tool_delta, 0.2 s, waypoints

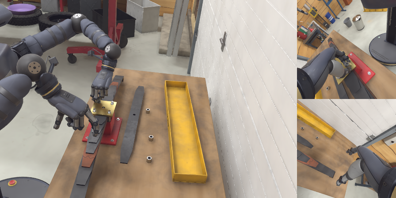R -169 572 715, 0 100 0, 100 0 -10, 96, tips 15 -12 123, 23 106 124, 6 106 125, -10 40 66, -21 39 60. L -164 745 1153, 0 100 1, 36 -1 93, 12, tips 15 -33 124, 24 -61 125, 5 -59 125, -10 -40 59, -21 -40 54. Base. Camera 892, 5 53 85, 100 -8 0

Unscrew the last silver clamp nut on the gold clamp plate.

R500499499500500500500t500500500i500500500m500500500r500500500l501500500 L502499499500499448489t503481493i498509497m500508496r500499498l500499499 B500500500
